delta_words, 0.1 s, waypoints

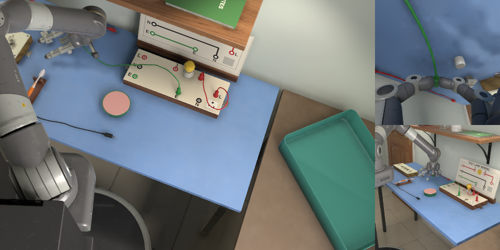R -269 1377 974, -33 86 39, -85 -8 -53, 6, tips 0 -18 157, 30 126 156, 0 12 160, -30 125 157. Base. Camera 1410, 10 90 42, 99 -11 0

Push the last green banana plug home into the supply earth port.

R right 11 up 15 near 16 tipaway 0 close 6t500513492i500501500m500478485r500502498 B501500500
